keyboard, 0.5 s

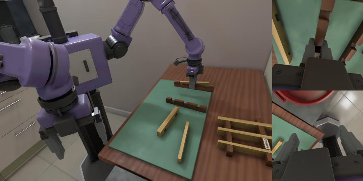R -172 283 247, 0 100 0, -96 1 -29, 94. L 247 444 715, 0 100 0, -53 0 -85, 16. Base. Camera 520, -7 52 85, 99 14 0

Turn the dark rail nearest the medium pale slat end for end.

L> f3 e1 x16
